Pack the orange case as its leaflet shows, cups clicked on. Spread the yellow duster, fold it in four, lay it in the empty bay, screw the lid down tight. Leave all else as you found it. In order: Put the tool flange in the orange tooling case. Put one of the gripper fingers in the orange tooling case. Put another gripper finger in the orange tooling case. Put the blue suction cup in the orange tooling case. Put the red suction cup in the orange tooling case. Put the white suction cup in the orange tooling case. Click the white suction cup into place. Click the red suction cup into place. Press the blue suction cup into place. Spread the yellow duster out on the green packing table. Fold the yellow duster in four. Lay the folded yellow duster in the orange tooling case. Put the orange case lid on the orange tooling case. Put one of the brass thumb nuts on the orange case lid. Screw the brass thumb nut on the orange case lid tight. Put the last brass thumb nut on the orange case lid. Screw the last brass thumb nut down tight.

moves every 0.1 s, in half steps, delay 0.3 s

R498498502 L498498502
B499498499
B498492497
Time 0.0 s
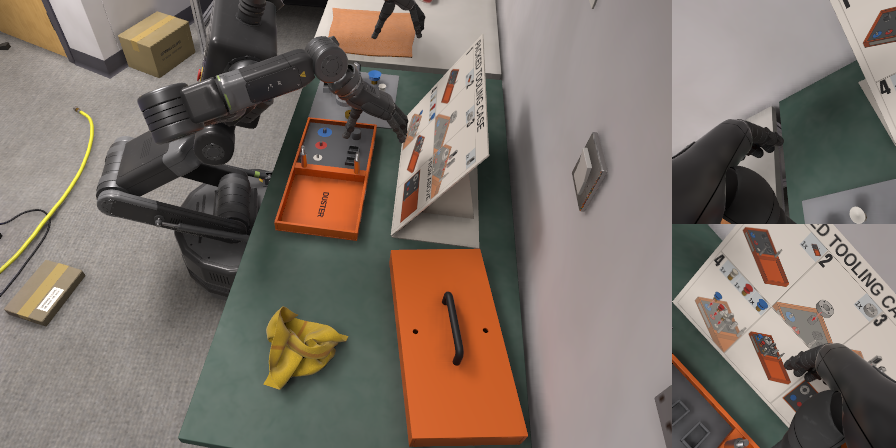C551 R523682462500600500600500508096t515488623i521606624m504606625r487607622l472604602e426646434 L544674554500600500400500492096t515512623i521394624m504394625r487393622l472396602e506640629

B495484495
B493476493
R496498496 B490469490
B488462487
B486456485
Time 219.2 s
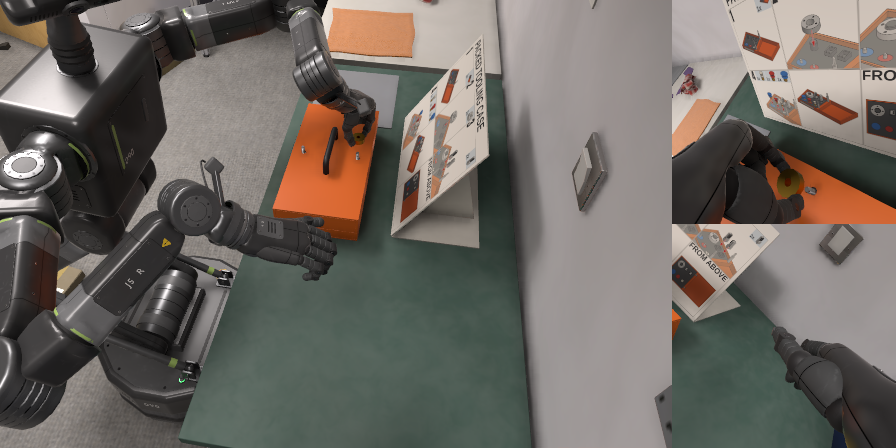C551 R485671365517599501598483508000t564596579i523577604m505580610r487575605l469566589e400652309 L514684461500600500429500430013t517473624i516434625m506455563r490457556l478458551e478638520

hold
hold
L498508500
L498518500e500496496
L498530500e501492494
L500532500e498482498
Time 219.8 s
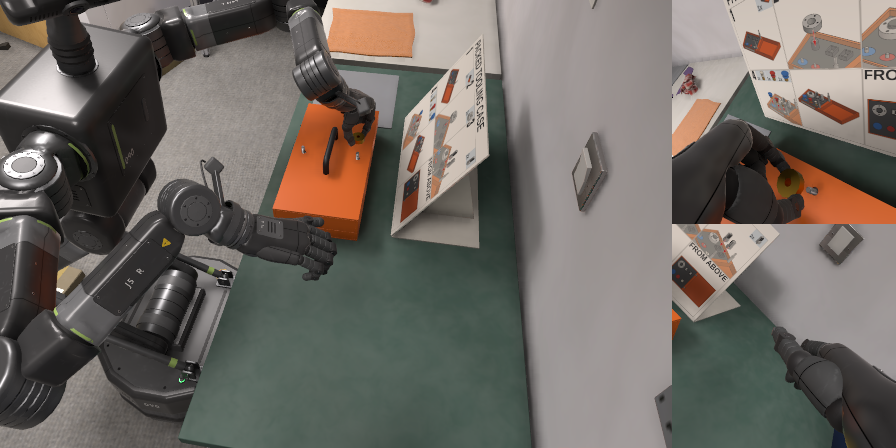C551 R485671365517599501598483508000t564596579i523577604m505580610r487575605l469566589e400652309 L514684462500600500429500430013t517473624i516434625m506455563r490457556l478458551e478638521

L498530502e501490494
L498520502e501492494
L498514502e500494496
L500506502e498486498
hold
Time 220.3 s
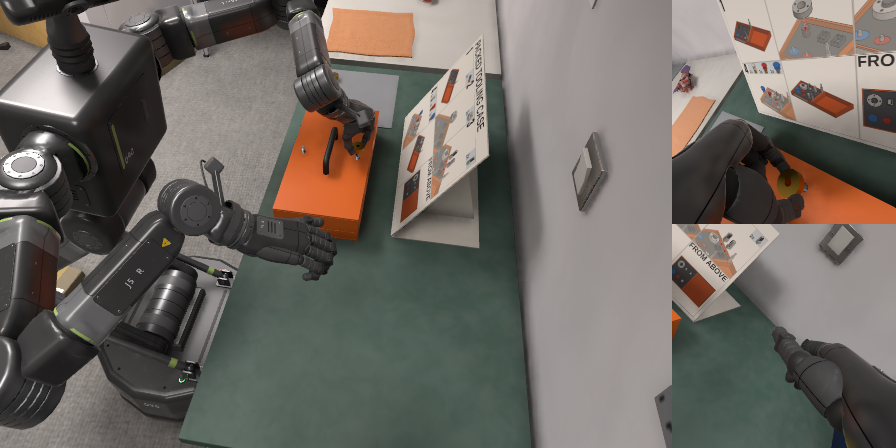C551 R485671365517599501598483508000t564596579i523577604m505580610r487575605l469566589e400652309 L515691461500600500429500430013t517473624i516434625m506455563r490457556l478458551e478636520

hold
hold
L500502504
L500500504e498486496
Le498484496
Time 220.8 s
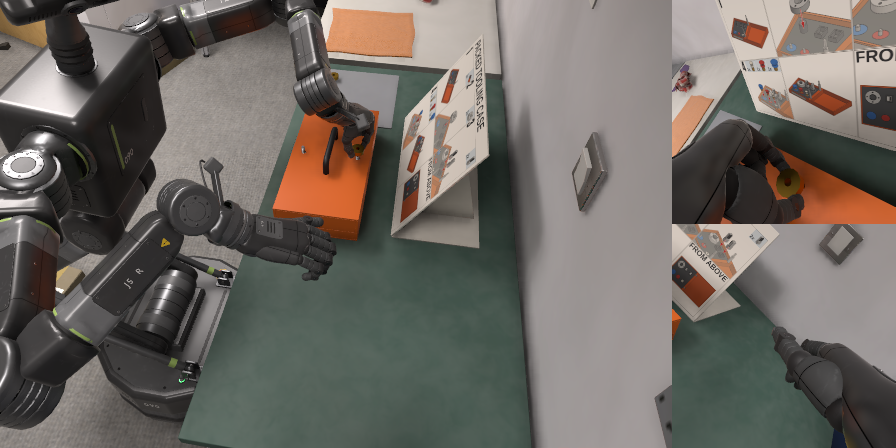C551 R485671365517599501598483508000t564596579i523577604m505580610r487575605l469566589e400652309 L515693461500600500429500430013t517473624i516435625m506455563r490457556l478458551e478634520

L498494498e499482492
L496496498e498488496
L496496500e498490498
L494496501e500500500
Le500500502
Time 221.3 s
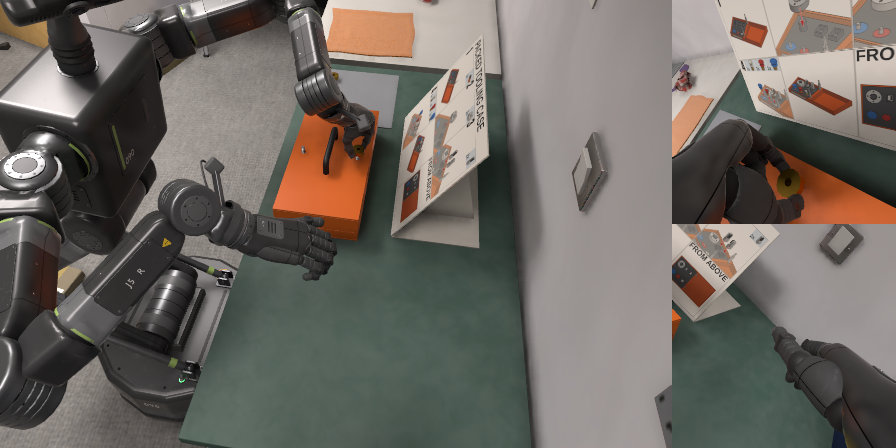C551 R485671365517599501598483508000t564596579i523577604m505580610r487575605l469566589e400652309 L515693461500600500429500430013t517473624i516434625m506455563r490457556l478458551e478632519

L498496504
Lt500487496
L499498506
L502498504
L504498502
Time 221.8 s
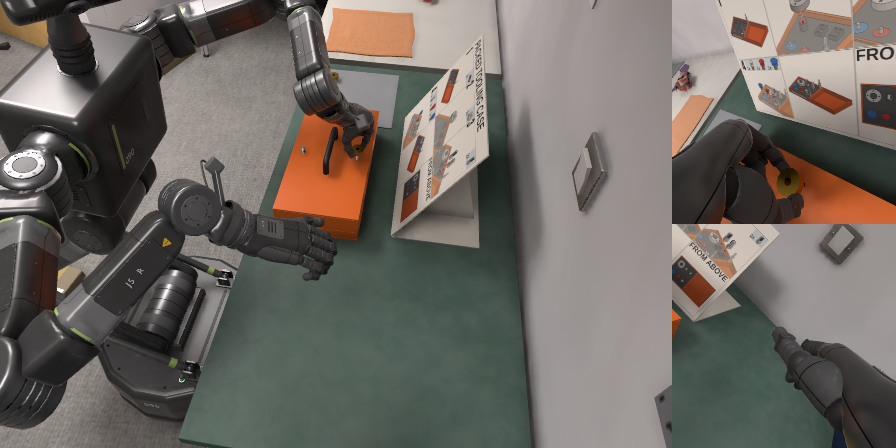C551 R485671365517599501598483508000t564596579i523577604m505580610r487575605l469566589e400652309 L514693461500600500429500430013t517472624i516434625m506455563r490457556l478458551e477630519

L502498498
L500498498
L498498498
L496498498
L494498499
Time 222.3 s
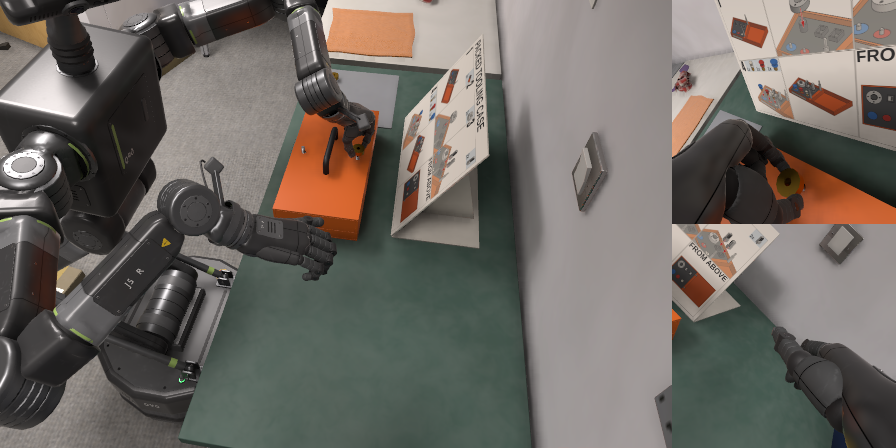C551 R485671365517599501598483508000t564596579i523577604m505580610r487575605l469566589e400652309 L515693461500600500428500430013t516472624i516434625m506455563r490457556l478458551e478631519

L492498501
L492498503
L495498506
L497496508
L501496506
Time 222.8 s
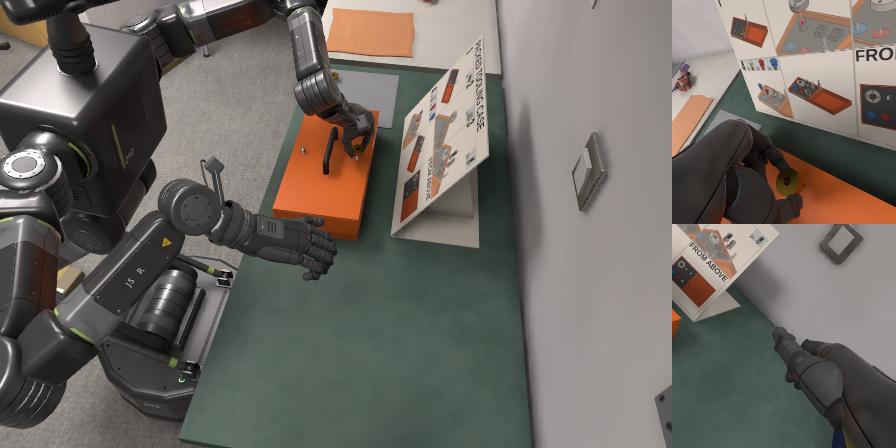C551 R485671365517599501598483508000t564596579i523577604m505580610r487575605l469566589e400652309 L514693461500600500429500430013t516471624i516433625m506455563r490457556l478458551e478631519

L504498504
L506498503
L504498500
L500500500
L496504500
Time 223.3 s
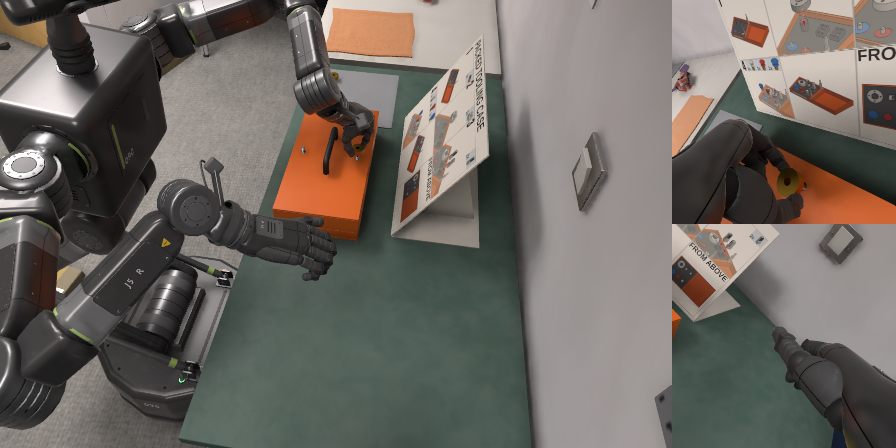C551 R485671365517599501598483508000t564596579i523577604m505580610r487575605l469566589e400652309 L515693462500600500428500430013t516472624i516434625m506455563r490457556l478458551e477631520

hold
hold
L496498502
hold
hold
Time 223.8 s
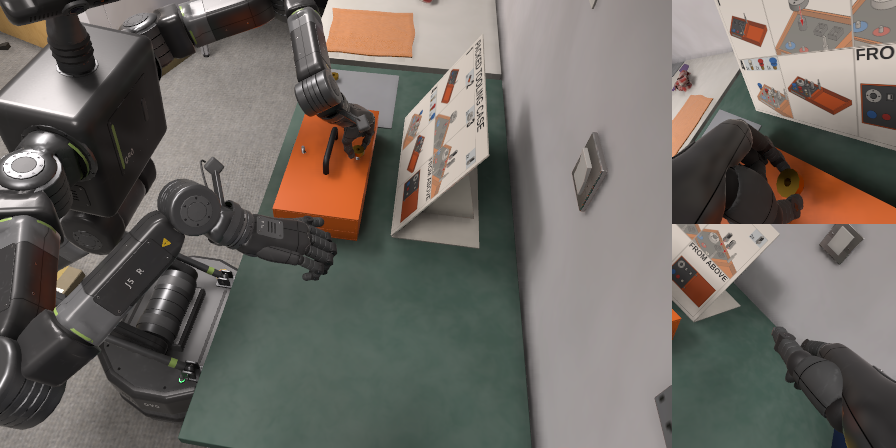C551 R485671365517599501598483508000t564596579i523577604m505580610r487575605l469566589e400652309 L515694461500600500429500430013t516472624i516434625m506455563r490457556l478458551e478631519

L498506502
L500514504500506500500
L500514504500544500500
L500504504500584500500e476500570
L500498504500610500500
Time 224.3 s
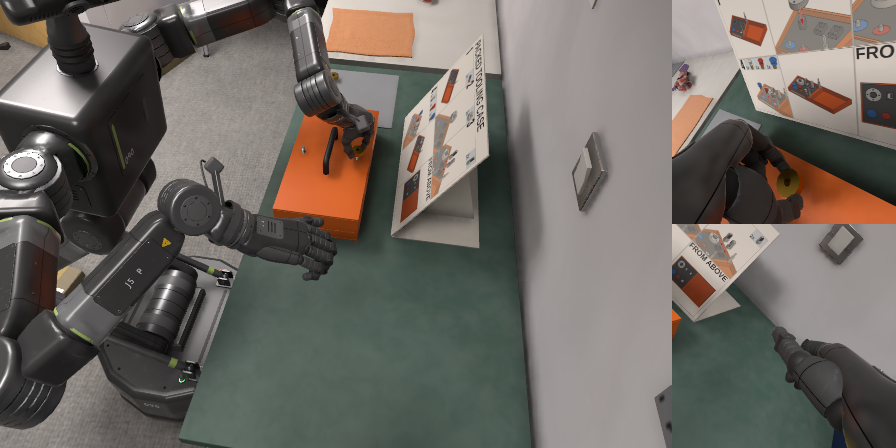C551 R485671365517599501598483508000t564596579i523577604m505580610r487575605l469566589e400652309 L514695462500600500428500430013t516472624i516434625m506455563r490457556l478458551e478632520

L500500502498614500500e455502596
L500500502498616500500
L498498502498614500500
L498498502498602500500e463506555
L498500500498590500500
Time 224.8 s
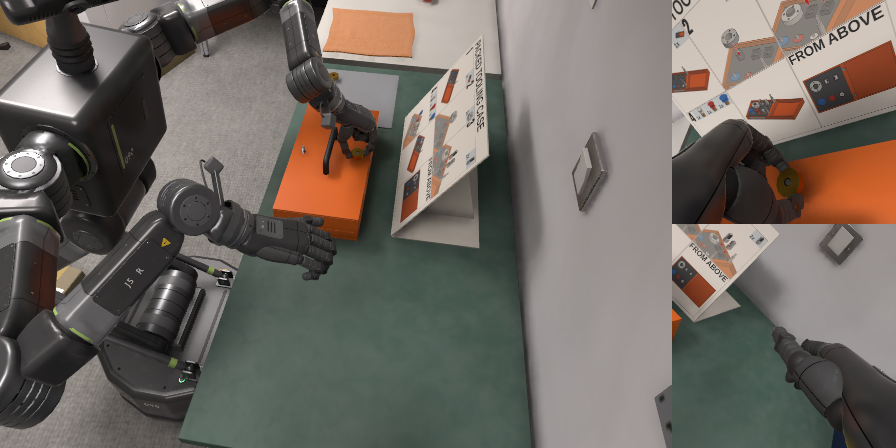C551 R485671365517599501598483508000t564596579i523577604m505580610r487575605l469566589e400652309 L515696462499600500400499499013t517472624i516434625m506455563r490457556l478458551e469633540

L498498500498584500500
L498498500498580500500
L500498500498578500500
L500498500498580500500e513540491
L498500500500586500500
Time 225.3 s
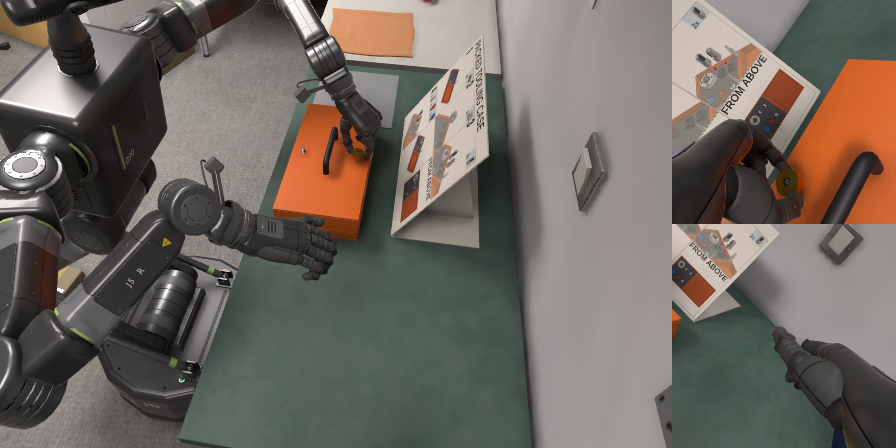C551 R485671365517599501598483508000t564596579i523577604m505580610r487575605l469566589e400652309 L515696462500600501432499573012t516472624i516434625m506455563r490457556l478458551e463635549

L498500500500590500500
L498500500500598500500
L496498500500608500500
L496498500500614500500e550516410
L496498500500616500500
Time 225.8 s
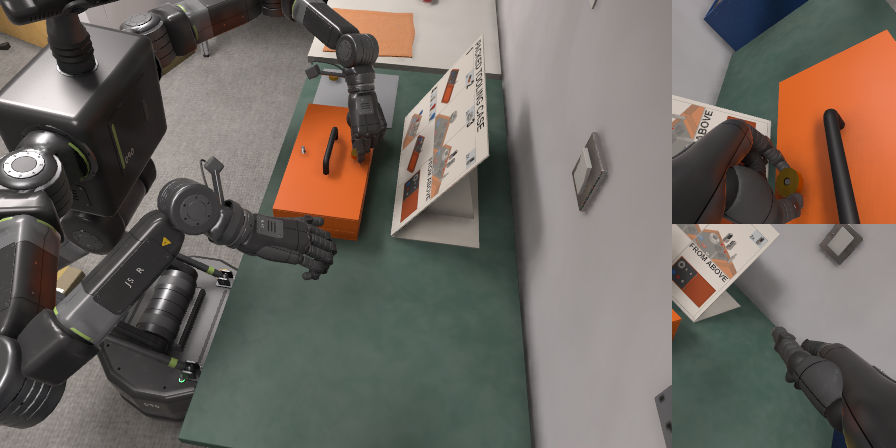C551 R485671365517599501598483508000t564596579i523577604m505580610r487575605l469566589e400652309 L515696461500600501489499599012t516472624i516434625m506455563r490457556l478458551e467643545

L496498500500618500500
L496500502500616500500e536496387
L496498502500616500500
L496498502502616498500e519478397
L496498502502616498500e510458409
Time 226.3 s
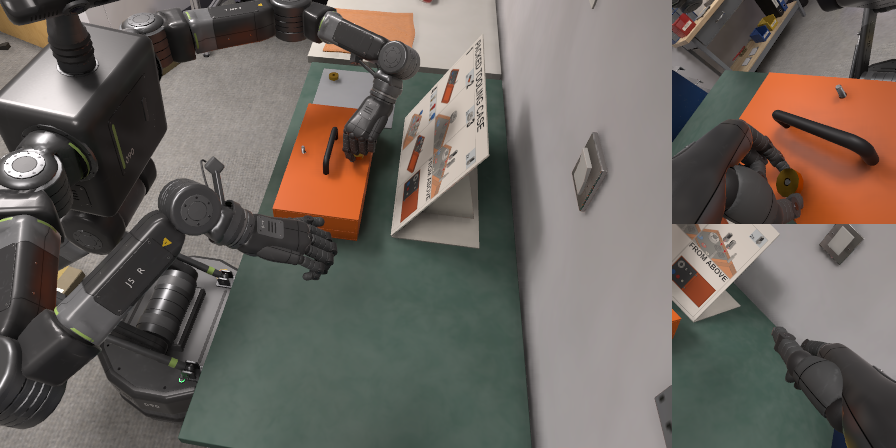C551 R485671365517599501598483508000t564596579i523577604m505580610r487575605l469566589e400652309 L515696461500600499581501559013t516472624i516434625m506455563r490457556l478458551e480647519

L496498504502616498500t499486496e501438424
L498498504502584498500e496448449
L498498504502542498500
hold
hold
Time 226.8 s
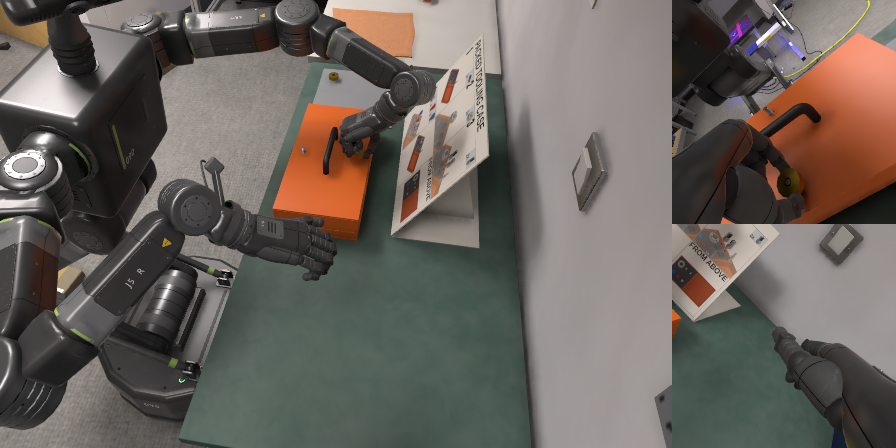C551 R485671365517599501598483508000t564596579i523577604m505580610r487575605l469566589e400652309 L514696461499600499594500466013t517472624i516435625m506455563r490457556l478458551e482637499

hold
L500498504502502498500t499491498i501509498
L504498504500504500500t500498500i500502500
L504498504500506500500t500501500i500499500
L502498504500500498500t500502500i500499500
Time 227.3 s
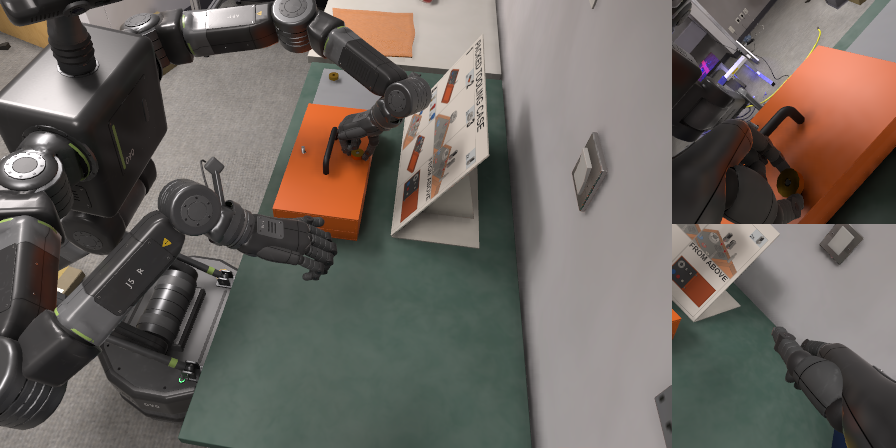C551 R485671365517599501598483508000t564596579i523577604m505580610r487575605l469566589e400652309 L514696461500600500590500457013t516472624i516434625m506455563r490457556l478458551e482637498

L500500504500460498500t501503500i501499500e501502510
L500498504500412500500t501503500i501499500
L500498504500384500500t500503500i500497500e497508562
L500498504498380500500i500498499
L499498506498378500500t500502500m500500501e483494605
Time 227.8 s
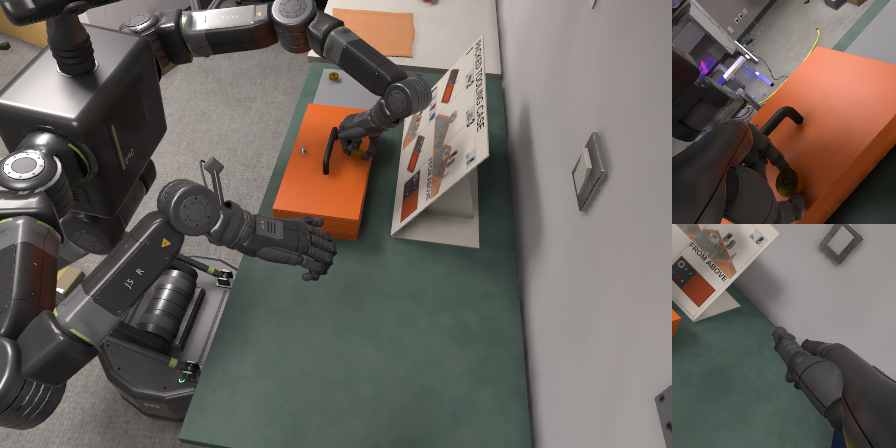C551 R485671365517599501598483508000t564596579i523577604m505580610r487575605l469566589e400652309 L515696461500600500595500470017t517475624i516431625m506455563r490457556l478458551e482637500

L497496506498376500500t499502500i499499500m500501505r500501502l500501501
L496494504498378500500t499502501i499498501m500501506r500502506l501502505e462480617
L496496504498380500500m500501505r500502506
L496496504498378500500t499501500m500501505l500501503e447470602
L496496502498380498500m500501505r500500503l500500502
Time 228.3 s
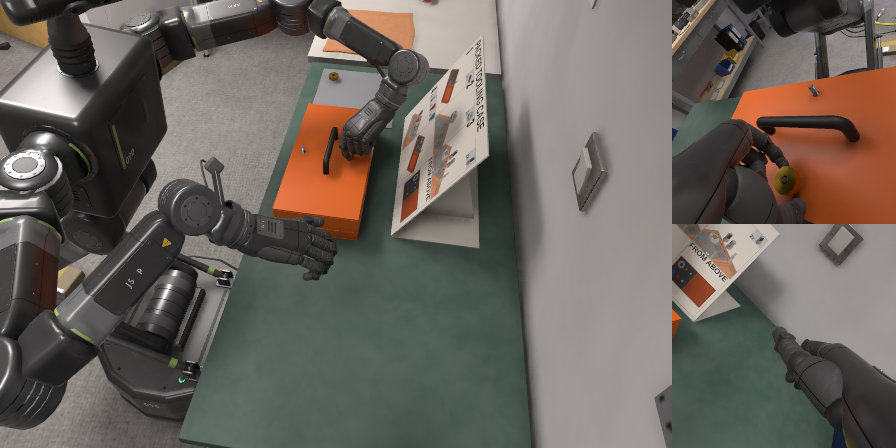C551 R485671365517599501598483508000t564596579i523577604m505580610r487575605l469566589e400652309 L515696462500600501580499559021t517478624i516428625m506455564r490457556l478458551e479637520

L496496502498390498500m500500504r500500502e449444556
L494498499498402498500t500501500r500500502l500500502
L496498500498416498500m500500501r500500502e470416495
L496496498498432498500m500500501r500500502l500500502
L496496500500444500500
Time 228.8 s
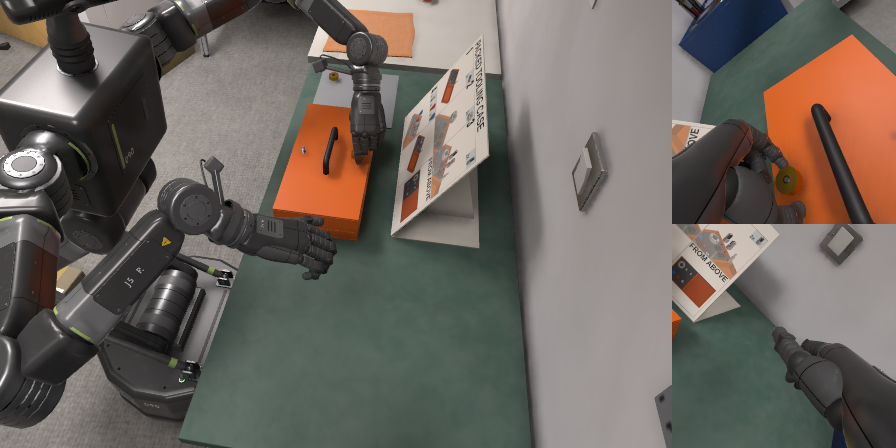C551 R485671366517599501598483508000t564596579i523577604m505580610r487575605l469566589e400652309 L515696462499600501483499599023t515480624i515427626m506457573r490459563l478460557e465624543

L496496502500452500500r500501501l501500501e489438463
L496498502500454500500e494466477
L496500502500454500500l501501501e499486488
L496500500500448500500e505500492
L498496498500440500500e510516501
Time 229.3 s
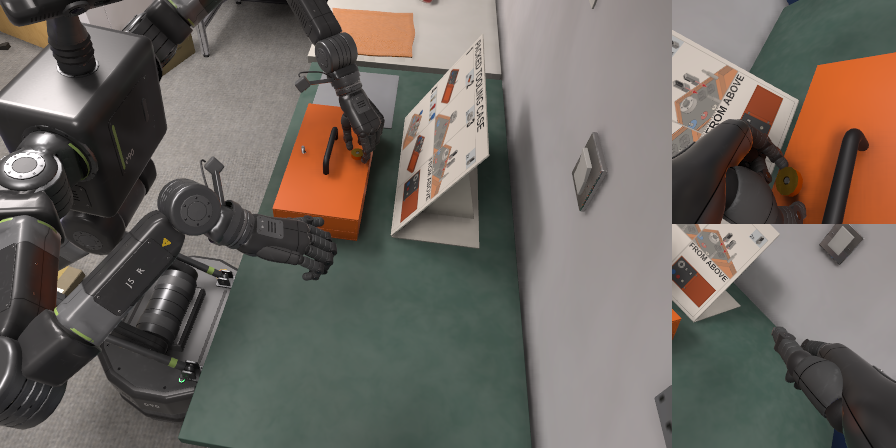C551 R485671365517599501598483508000t564596579i523577604m505580610r487575605l469566589e400652309 L515696462500600500436500577024t515480624i515427626m506457574r490460566l478460559e461607536

L500496500500436498500e518534506
L500498500500428498500e526544500
L500498500500408500500e540554481
L500498500498390500500
L498498498500378500500
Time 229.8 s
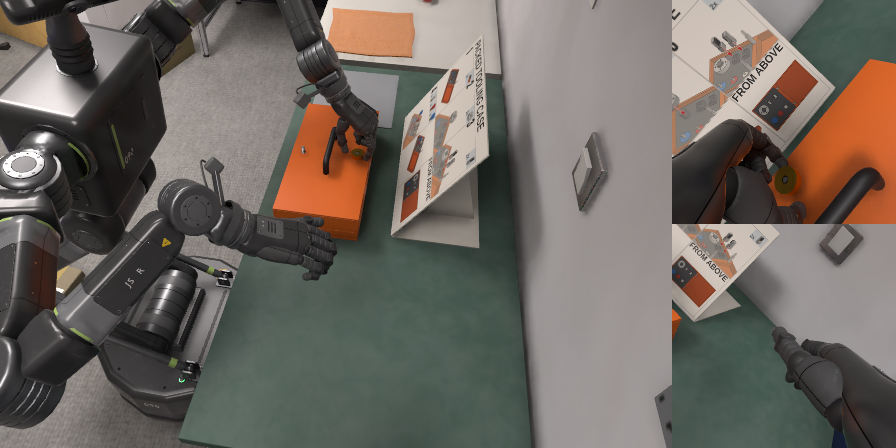C551 R485671365517599501598483508000t564596579i523577604m505580610r487575605l469566589e400652309 L514696462500600501410499544024t515480624i515427626m506457574r490460566l479461560e463610536

L498498496502388500500t500496500i500504500
L496498498502426500500t500491500i500510500
L496498502502464500500t500498500i500503500
L498498504t500494499i501507498m500500499r500499499l500500499
Lt500491498i501511497m500500497r500500497l500500497
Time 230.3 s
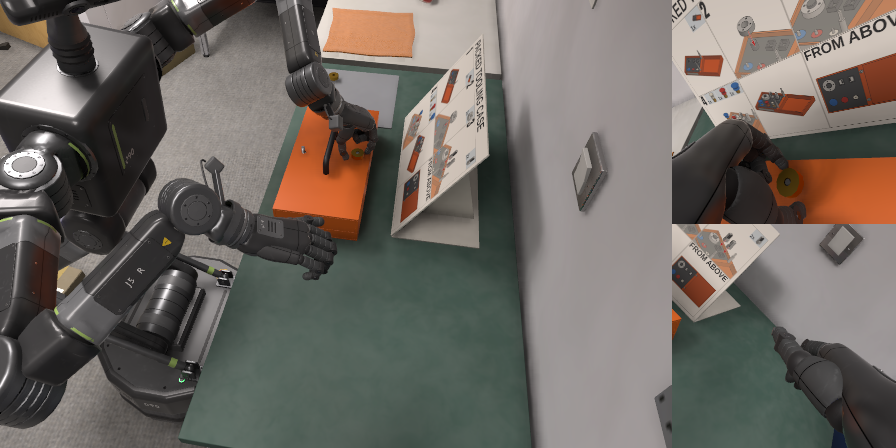C551 R485671365517599501598483508000t564596579i523577604m505580610r487575605l469566589e400652309 L514696461500600500413500451021t515478624i515429626m506457574r490460566l479461560e473617519

Lt501487497i502515496l501500497
Lt501488497m500500497r500500497
Lt501487497i502516496m500500497r500500497l501499497
L498498502498534500500m500500497r500500497e489496529
L498498502498578500500m500500497r500500497l500500498
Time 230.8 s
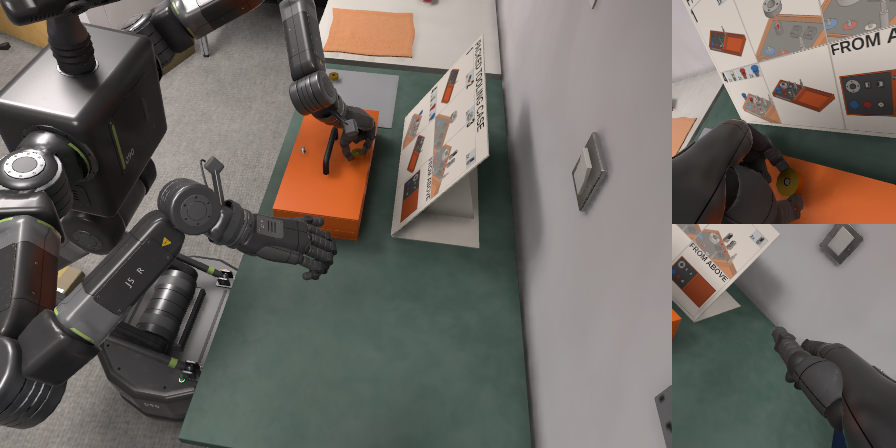C551 R485671365517599501598483508000t564596579i523577604m505580610r487575605l469566589e400652309 L514696461500600500418500443013t515472624i515432625m506457571r490460563l479461557e474617517

L498498504498610500500m500500497r500500497l500500498e465510599
L498500504500620500500
L498500504500614500500m500500497r500499498l500499498e460518589
L496500504498598500500
L496500502498588500500
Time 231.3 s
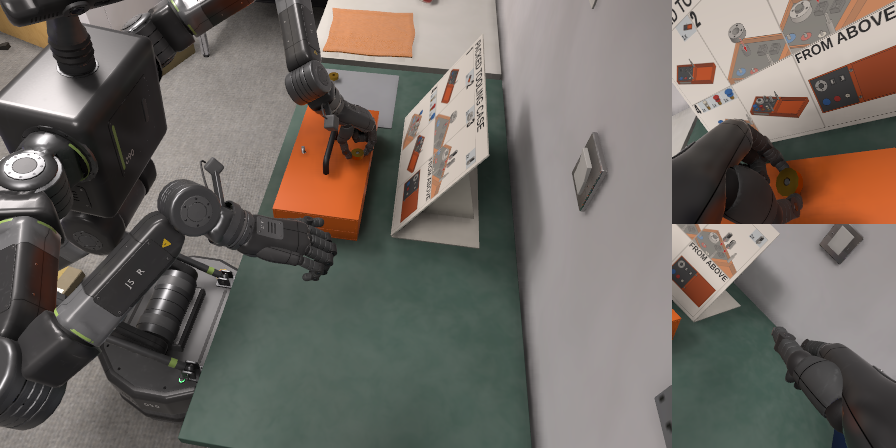C551 R485671365517599501598483508000t564596579i523577604m505580610r487575605l469566589e400652309 L514696462500600500400500494013t515472624i515432625m507456566r490460559l479460553e468618534

L498500502498580500500m500499498r499499499l500499499
L498500502500574500500
L498500502500568500500e500548524
L498500502500568502500t500488497r500499499e506578523
L500500504500572502500e513588513
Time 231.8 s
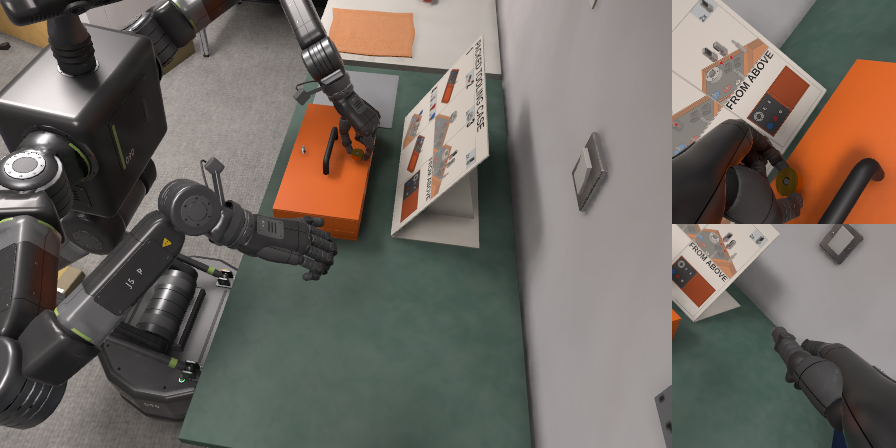C551 R485671365517599501598483508000t564596579i523577604m505580610r487575605l469566589e400652309 L515696462500600501422500563012t516471624i515432625m507456564r490459557l479459552e463622544

L500500504498578502500e518586498
L500500504498586500500
L500500502500598500500
L500500502502610500500
L500500502500618500500
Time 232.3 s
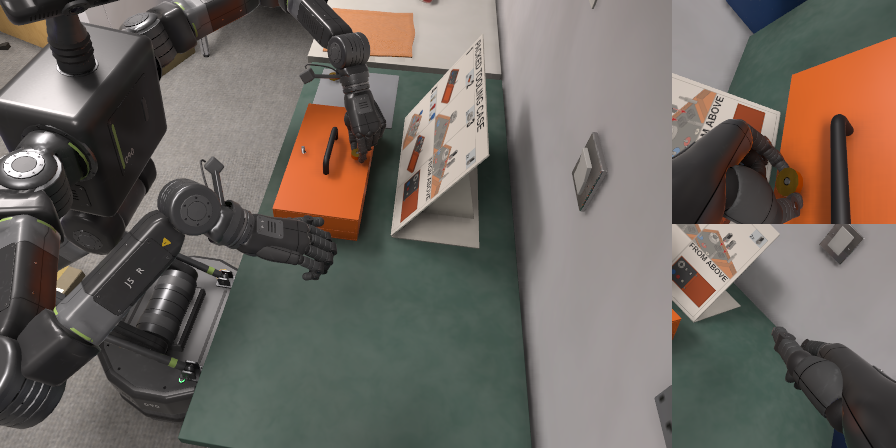C551 R485671365517599501598483508000t564596579i523577604m505580610r487575605l469566589e400652309 L515696462500600500479500598012t516471624i515432625m507455563r490458556l478459551e466641546

L500500502500622500500t498489497i503518495r500499499e554512390
L500500500500624500500
L500500500502622500500
L500500500502622500500e527490380
L498500500502624498500e518470389
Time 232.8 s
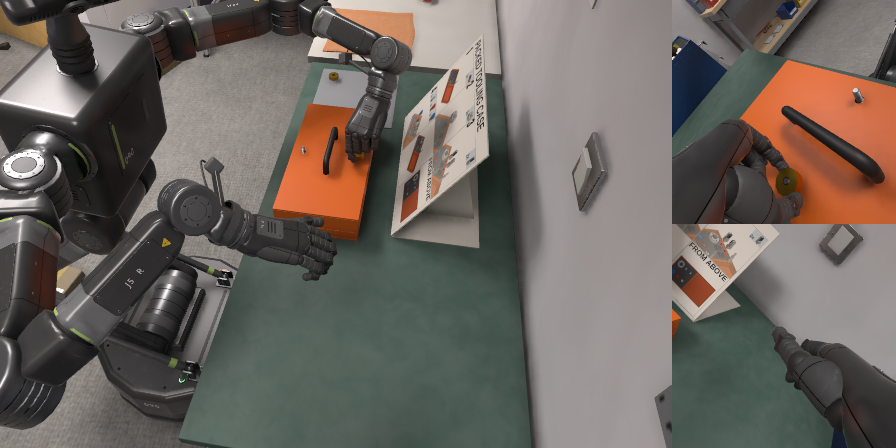C551 R485671365517599501598483508000t564596579i523577604m505580610r487575605l469566589e400652309 L515696462500600499569500573012t516471624i515432625m507455563r490458556l478459551e478647524

L498498500502620498500e506446406
L500498500502610498500e501442422
L500498502502572498500
L500498502502532498500
hold
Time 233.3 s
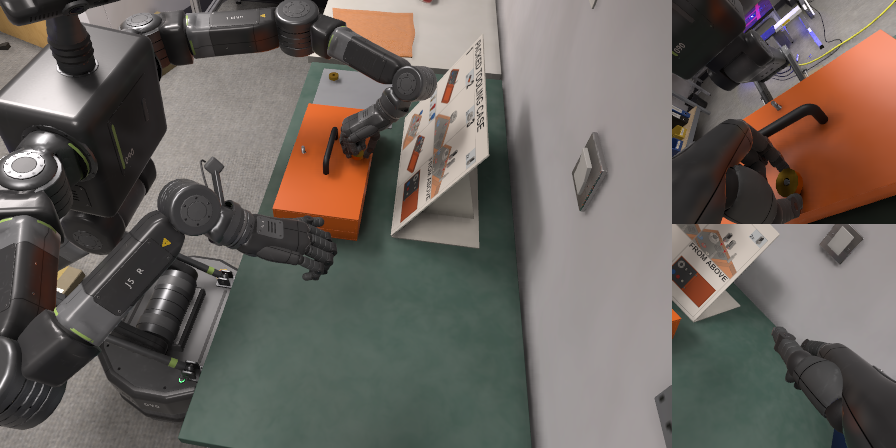C551 R485671365517599501598483508000t564596579i523577604m505580610r487575605l469566589e400652309 L515696461499600499598500478013t515472624i515433625m507455563r490457556l478459551e482639500

Lt499492498i502511497l500499500
Lt499494498i502509497
L500498502500502498500t500497499i501505499
L502498502500504498500t500499500i500501500l500501500
L502498502500506500500t500501500i499500500e499492490
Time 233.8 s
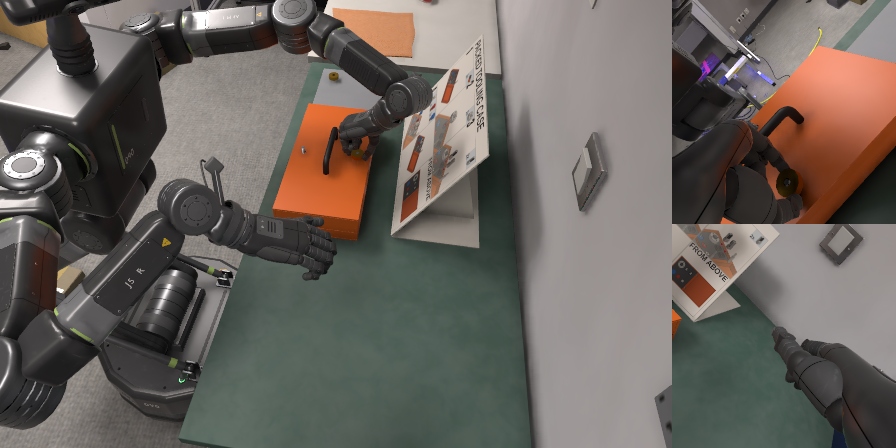C551 R485671365517599501598483508000t564596579i523577604m505580610r487575605l469566589e400652309 L515696461499600500590500457013t515472624i515433625m507455563r490457556l478458551e482637498

L500498502500508500500t500502500i500499500
L500498502500482500500t500503500i500499500
L498500504500434498500t500503500i500499500
L499500506500396500500t500506500i500496499m500501504r500502503l501501503e497512552
L499498506500382500500m500502507r500502506
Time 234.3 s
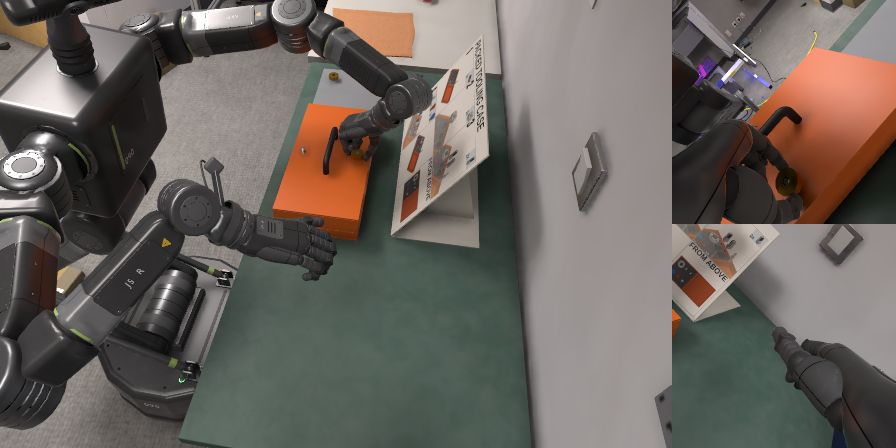C551 R485671365517599501598483508000t564596579i523577604m505580610r487575605l469566589e400652309 L515696461500600500589500454016t515473624i514430626m507455563r490457555l478459551e482636497

L499496506498376500500m500501509r500501505l501501506e487496597
L496498504498378500500r500500503
L496496504498376500500i500500501m500499504r500500502l500500503e467488620
L496496504498378500500m500499502r500500502l500500502e458478615
L498496504498376500500m500500502r500500502
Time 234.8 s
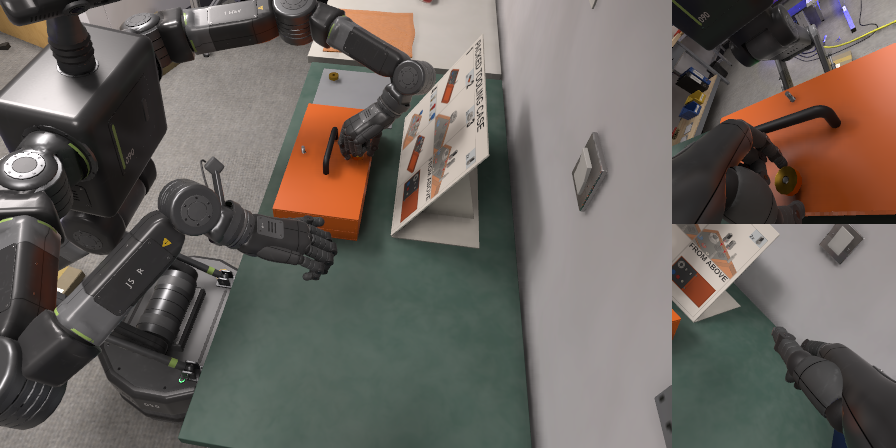C551 R485671365517599501598483508000t564596579i523577604m505580610r487575605l469566589e400652309 L516696461500600501591499541023t515479624i515426625m507457571r490459561l479460556e479637517

L496496504498378500500r500500502e446462594
L494496501498382498500r500500502l500500501
L494496499498396498500r500500502
L494498499496408498500e465424511
L496498500498424498500r500501501l501501501
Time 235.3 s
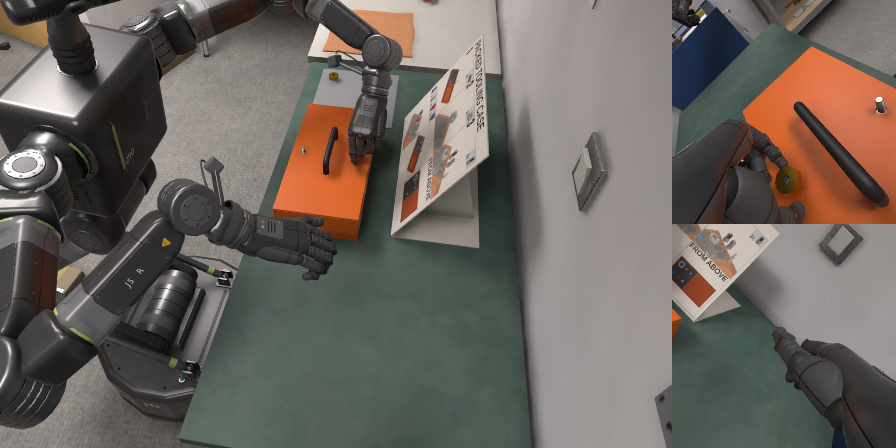C551 R485671365517599501598483508000t564596579i523577604m505580610r487575605l469566589e400652309 L515696462499600502520499598024t515480624i515426626m507457574r490459564l478460558e470632537

L496496500498440500500
L496496500500450500500e487430461
L496498502500454500500e493454469
L496498502500454500500e496474480
L498500502500450500500e501492488
